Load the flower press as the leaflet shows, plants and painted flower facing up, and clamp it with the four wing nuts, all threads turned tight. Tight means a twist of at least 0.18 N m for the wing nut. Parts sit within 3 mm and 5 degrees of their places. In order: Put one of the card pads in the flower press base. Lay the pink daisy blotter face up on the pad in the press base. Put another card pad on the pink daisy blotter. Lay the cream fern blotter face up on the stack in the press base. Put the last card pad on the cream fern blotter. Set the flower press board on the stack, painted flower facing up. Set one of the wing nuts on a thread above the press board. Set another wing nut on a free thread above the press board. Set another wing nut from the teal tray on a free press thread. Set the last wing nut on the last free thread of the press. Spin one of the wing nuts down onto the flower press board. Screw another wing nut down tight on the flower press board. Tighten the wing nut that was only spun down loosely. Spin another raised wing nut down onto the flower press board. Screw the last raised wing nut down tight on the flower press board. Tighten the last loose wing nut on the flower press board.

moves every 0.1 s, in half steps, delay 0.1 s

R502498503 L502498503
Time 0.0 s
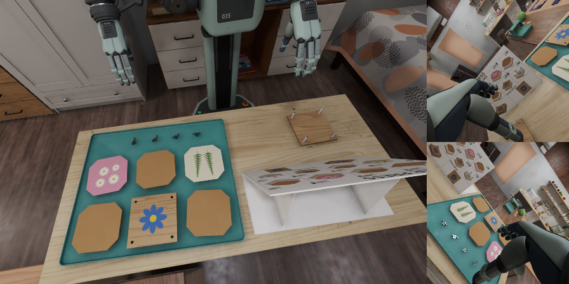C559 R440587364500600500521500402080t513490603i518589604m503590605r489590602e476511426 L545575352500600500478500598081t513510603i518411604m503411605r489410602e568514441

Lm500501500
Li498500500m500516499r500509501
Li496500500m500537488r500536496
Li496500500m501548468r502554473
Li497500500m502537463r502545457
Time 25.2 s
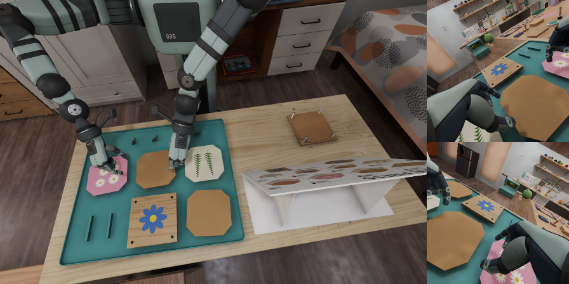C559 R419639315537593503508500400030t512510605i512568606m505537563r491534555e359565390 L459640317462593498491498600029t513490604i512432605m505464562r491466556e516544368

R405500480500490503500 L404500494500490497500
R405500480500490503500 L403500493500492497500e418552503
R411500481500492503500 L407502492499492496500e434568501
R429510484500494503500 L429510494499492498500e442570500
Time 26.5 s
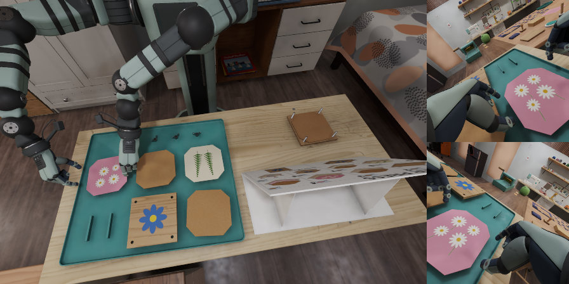C559 R385643308534594507520501402030t512510605i512568606m505537563r491534555e356569393 L424643315466594494480499598029t513490604i512432605m505464562r491466556e488563369

hold
hold
hold
R506516501 L504518502497498500500
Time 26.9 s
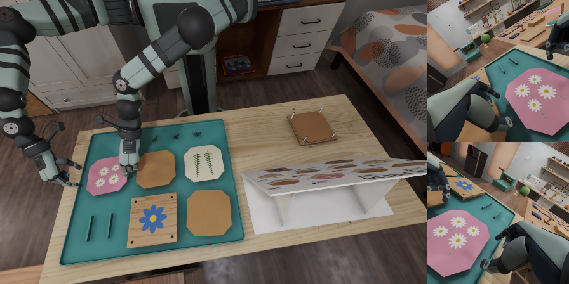C559 R385643307534594507520501402030t512510605i512568606m505537563r491534555e356569393 L425643314466594494480499598029t513490604i512432605m505464562r491466556e488563369

R510534500500498503500 L506534501e499540493
R509538498 L503536500497498500500e501548492
R504530499 L504530499e501540494
R501516502 L502516503e500524497
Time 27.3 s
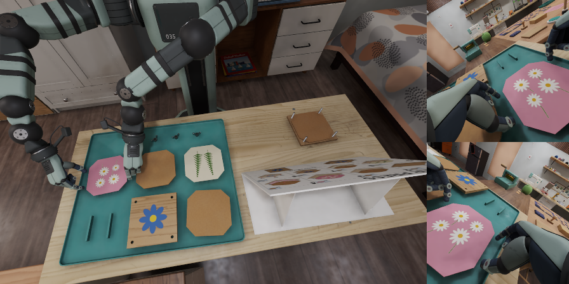C559 R387650307533594508521501402030t512510605i512568606m505537563r491534555e358571390 L425650314467594492479501598029t513490604i512432605m505464562r491466556e488569368

R501502504 L501502504e502514499
R507496505 L497498502
R511498504 L493498501
R512498503 L492498499e490516503
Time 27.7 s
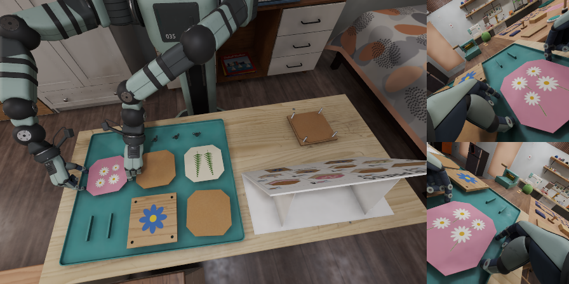C559 R387651307533594508521501402030t512510605i512568606m505537563r491534555e358572390 L424651314467594492479501598029t513490604i512432605m505464562r491466556e488573367

R511498504 L493498501e491516502
Le494508502
R502494503t501500500 L500494503
R502476503 L501476502
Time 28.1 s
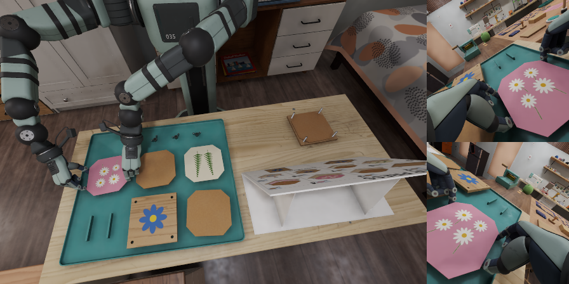C559 R388651307533594508521501402030t512510605i512568606m505537563r491534555e358572390 L423651314467594492479501598029t512490604i512431605m505464562r491466556e487575368

R504456502 L501458502
R504448502 L502448503t501501500
R504450505t502500500 L501450504t502501500
R504468505 L502470503i501500500
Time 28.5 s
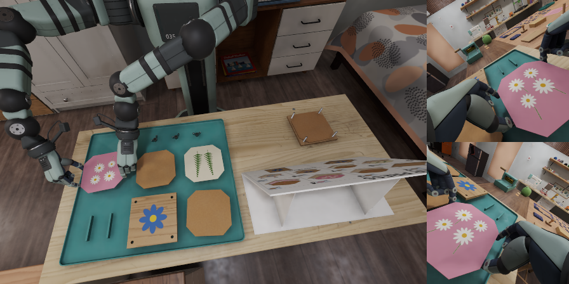C559 R388643307532594508521501402030t512510605i512568606m505537563r491534555e357568392 L423642314467594492479501598030t512490604i512431605m505464562r491466556e488569368

L501490502
Ri501500499
Lt502500500
Rt503501500
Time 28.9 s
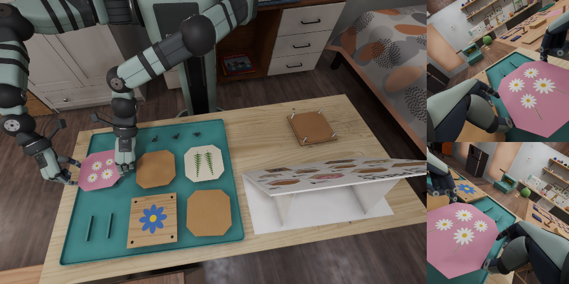C559 R388640307533594508521501402030t512510605i512568605m505537563r491534555e357566392 L423640313467594492479501598030t512490604i513432605m505464562r491466556e489567368

Lt503500501
B500501501
Ri501499500 Li500500501 B500502503
Lt503499500 B500504505
Ri500499501 B500506507
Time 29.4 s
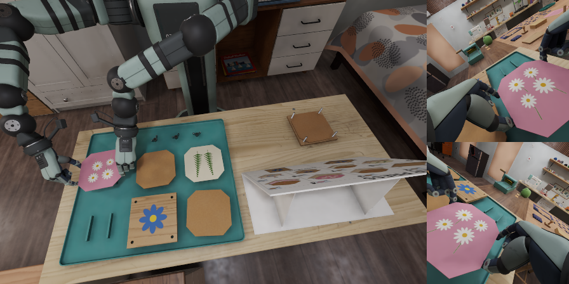C559 R389640307533594508521501402029t512510605i513568604m505537563r491534555e357566392 L424640313467594492478501598030t512491605i513431605m505464562r491466556e489567368

Ri500499501 Lt501500500i500501500r500500499 B499507509
Rt502500500i500500501 Lm500500499 B499508511
B500509512
Rt502499499 Li501501500r500500499 B500510513
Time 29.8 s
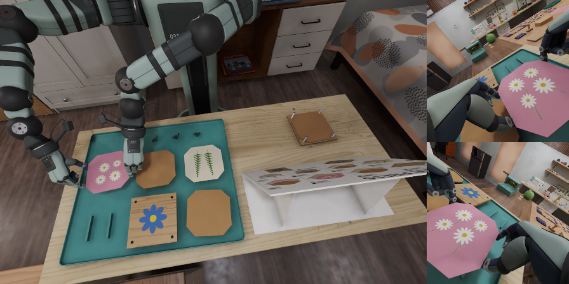C559 R396640305532594509524501403029t513510605i513568605m505537563r491534555e362566389 L430640312467594491476501597030t512490605i512432606m505464562r491466555e495567369

Lt501499500 B499510513
B499510513
B499509513
Rt502500501i500501500 B500509512
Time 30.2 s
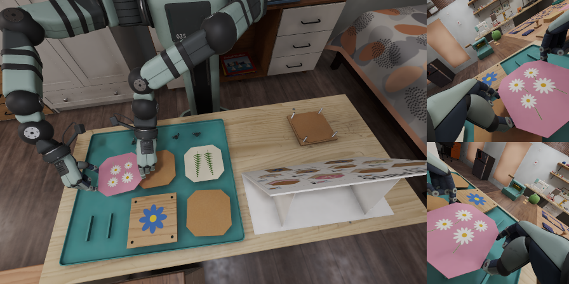C559 R407640303532594510528501404030t513510604i513568606m505537563r491534555e369566385 L441640311468594490472501596030t512490605i513432606m505464561r491466554e502567370

Rt502501501 L500498503 B500508511
B500507510
B499506508
B499505506
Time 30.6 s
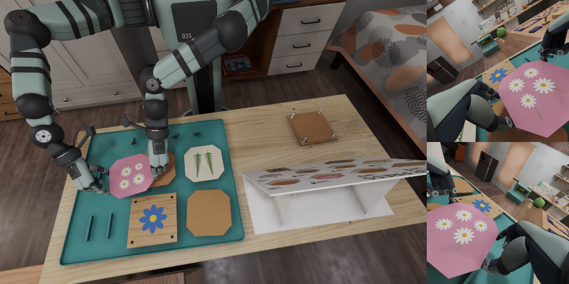C559 R415640301532594511531501405030t513510604i513569606m505537563r491534555e375566382 L448640310468594489469501595029t512490605i513432606m505464561r491466554e509567371

B500503504
Lt501500500 B500502502
B500506508
B499517523
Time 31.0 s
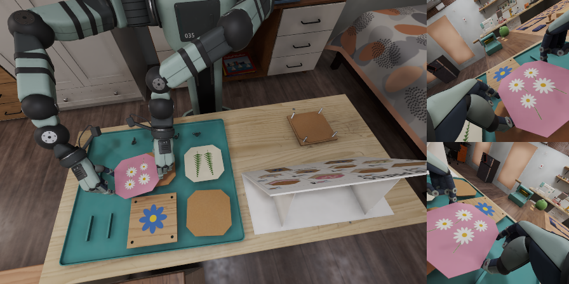C559 R419640300531594512532501405030t513510604i512569606m505537563r491534555e378566381 L453640310468594488467501594029t512490605i513432606m505464561r491466554e511567372

R508496501500500500500 B498529539
B497536547
Ri500500499 B497533543
R501498504 B498522528
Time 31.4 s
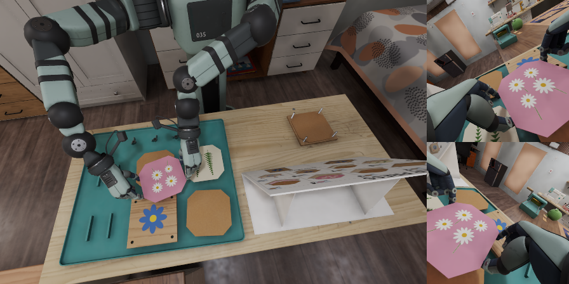C559 R446640296530594515542501409030t513510604i513569606m505537563r491534555e397566372 L479640309470594485457501591029t512490605i513432606m505464561r491466554e531567377

hold
Ri501500500
Ri501499500
hold
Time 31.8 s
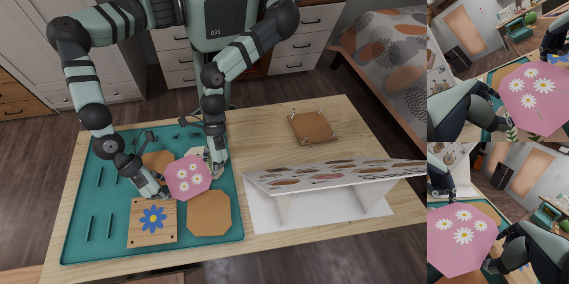C559 R459640296530594516546501411030t513510604i513569605m505537563r491534555e406567369 L491640311470594483453501588029t512490605i513432606m505464561r491466554e540567381

hold
Rt502500501i500499501
hold
Ri500500501
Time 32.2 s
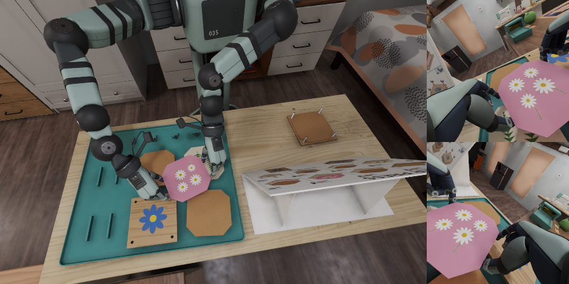C559 R460640296529594516546501411030t513510605i513568605m505537563r491534555e406567369 L491640311470594483453501588029t512490605i513432606m505464561r491466554e540567381

hold
Rt501501500i500501500
R507496509t501499500i500499500 L509498508
R520498525500502500500t500499499m500500499 L521498524
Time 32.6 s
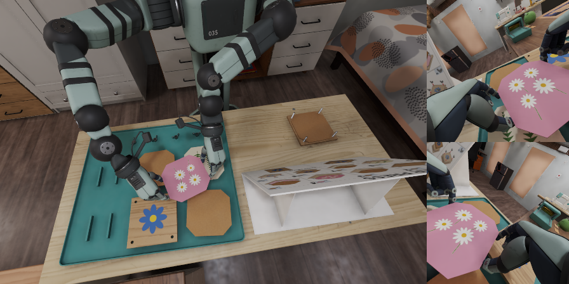C559 R459640295530594516546501411030t513509605i513568606m505537563r491534555e406567369 L491640311470594483453501588029t512490605i513432606m505464561r491466554e540567381

R536498543r500500499 L535498541500504500500
R553498558500504500500 L555498553500506500500
R568498564500506500500t500501500m500500499 L569498558500506500500
R578498561500506500500 L581498554500506500500
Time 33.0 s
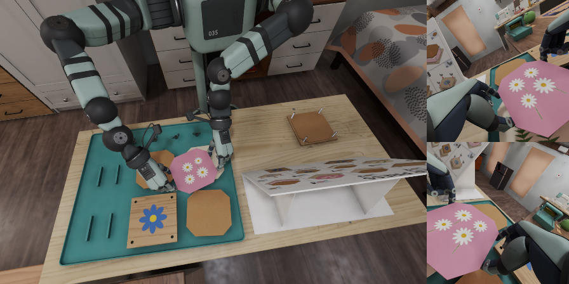C559 R466640304530594516545501411031t512509604i513567606m505537562r491534555e404566371 L498640318470594484455501589029t512490605i513432606m505464561r491466554e551563380

R584498551500506500500 L586500544500506500500
R587500546500506500500 L588500537500506500500e595490520
R587502543500506500500 L590500533500508500500
R589500542499508498500i500501500e551500468 L593498534500508500500
